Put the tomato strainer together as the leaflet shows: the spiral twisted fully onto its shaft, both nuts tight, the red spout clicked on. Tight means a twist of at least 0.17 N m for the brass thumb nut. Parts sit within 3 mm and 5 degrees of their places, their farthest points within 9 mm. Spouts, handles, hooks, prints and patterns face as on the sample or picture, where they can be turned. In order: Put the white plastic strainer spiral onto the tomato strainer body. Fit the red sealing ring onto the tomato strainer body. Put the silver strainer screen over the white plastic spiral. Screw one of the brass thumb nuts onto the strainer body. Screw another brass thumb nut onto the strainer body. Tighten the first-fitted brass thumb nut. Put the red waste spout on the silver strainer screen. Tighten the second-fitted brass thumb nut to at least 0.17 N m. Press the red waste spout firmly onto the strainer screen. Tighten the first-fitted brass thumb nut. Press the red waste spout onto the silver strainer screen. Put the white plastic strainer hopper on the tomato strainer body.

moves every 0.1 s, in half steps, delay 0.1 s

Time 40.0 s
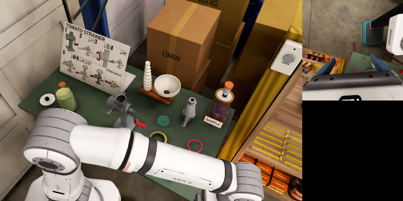C554 R549688290500600500400500509110e459607302

hold
R500506500
R500520500e500518500
R500536500e500536500
R500544500e500546500
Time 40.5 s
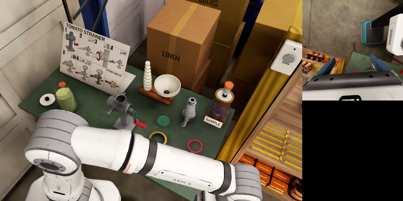C554 R549692290500600500400500509110e459608302

R500542500e500544500
R500534500e498540501
R500516500e498524501
hold
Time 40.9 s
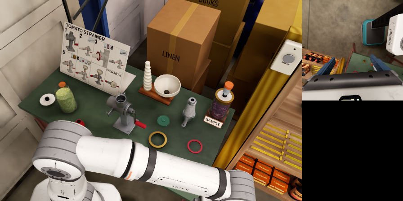C554 R549700290500600500400500509110e459618302

hold
hold
hold
R496504517501498502460
R493506538504494502460
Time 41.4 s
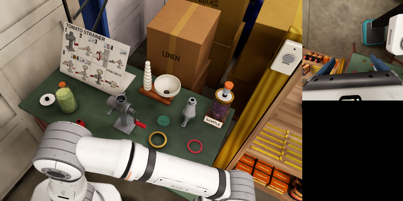C554 R549700290500600500400500509110e459618302

R490510569508488505460
R485514591509482506460
R480520608513480508468
R478520617513480508500
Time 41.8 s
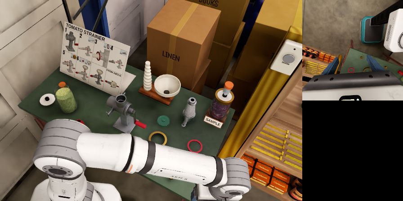C554 R547702303496600504400496501083e459618304

R479518618513478508500
R480518620514478507500
R478520621515478509500
R477520620515478509500
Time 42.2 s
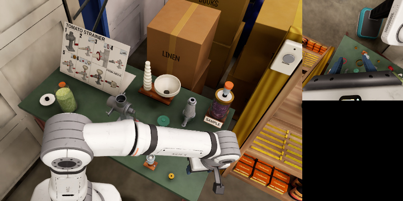C554 R542706327489599512402491485060e460619308

R477520620514480510500
R477518620513480508500
R477518620514480507500
R476518618514478507500
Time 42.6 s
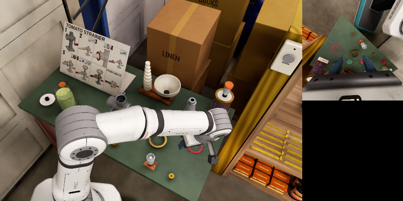C554 R537710353480596518406487469060e466620313

R476520618514478507500
R476520618514480507500
R476520618515480509500
R476518618514480507500
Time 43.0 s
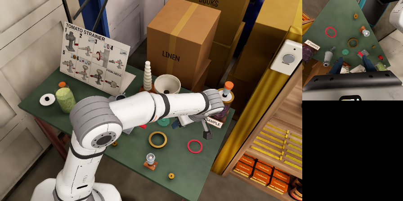C554 R532714377472593523413485454060e472624322

R475520619514480507500
R474520617514480507500
R474520617514480507500
R474518617514480507500
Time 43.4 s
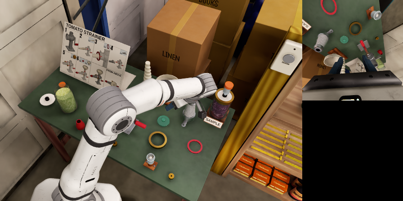C554 R526718402463589527421486440060e479629334

R474518617516480506500
R474520617516480506500
R474520617516480506500
R472522616514482507500
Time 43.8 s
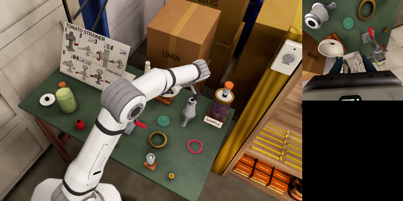C554 R520722427455584530432489428060e485638348

R472522616516482506500
R471520614516482506500
R474518610517482504500
R474518600515484505500
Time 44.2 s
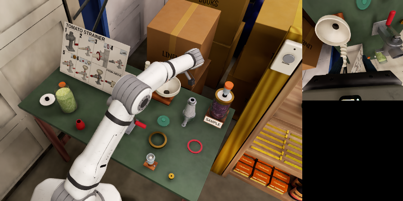C554 R513727451446579531443494418060e489652364

R481514574512488504500
R488510548508492502500
R495502522
R498500508
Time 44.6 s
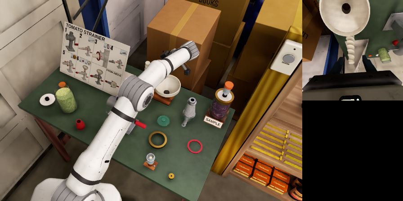C554 R509730467442575532452499412060e490665374

hold
hold
R497506502
R488516508
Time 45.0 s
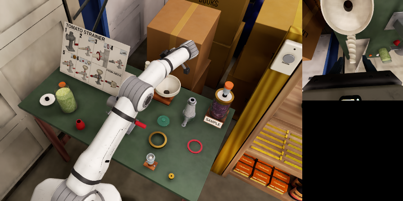C554 R509730468442575532452500412060e491666375

R477530515
R468542521
R464548521
R464548521
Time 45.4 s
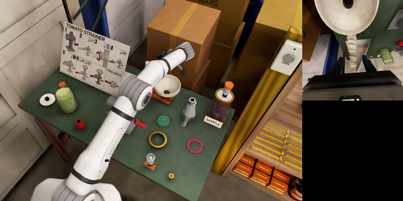C554 R504736471442575532452500412060e489668377

R469540518501500502500
R475530514
R484520508
R492510503
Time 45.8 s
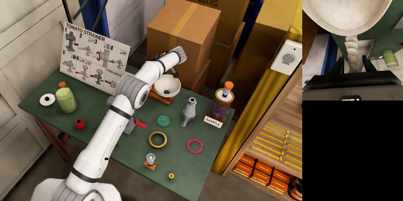C554 R498744475441574532452500412060e487671380

hold
R500500500
R500498500500500500460
R500500500500500500460
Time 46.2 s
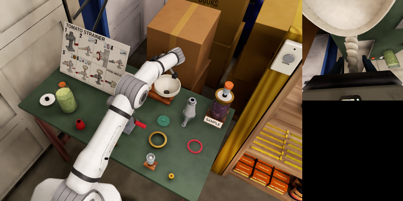C554 R497746475441574532452500412060e486671381

R500498500500500500460
R500500500500500500465
hold
hold
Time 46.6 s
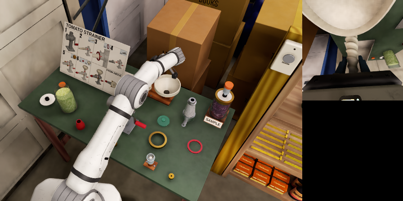C554 R497746476441574532452500412035e486671381

hold
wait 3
R500488500
R499476498
R499454498
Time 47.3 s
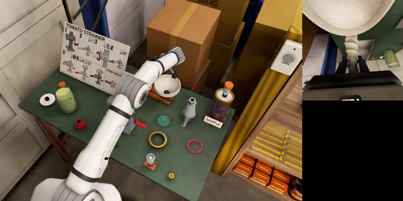C554 R497745476441574532452500412034e486671381

R495442496499500498500
R482442490496500493500
R461454480490500488500
R433476467483498480500
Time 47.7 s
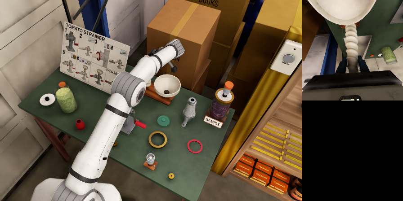C554 R494734474443577531452499412034e484665379

R414494456478498474500
R403508453477498468500
R400512455474496464500
R397518466475496461500
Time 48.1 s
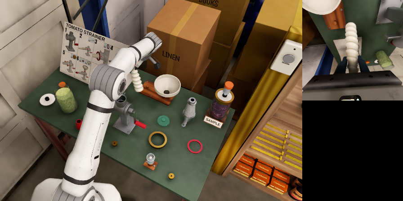C554 R476733465461590517452495412034e469650374

R398524478477496460500
R397526488479496461500
R398528497479496461500
R397528500480496458500
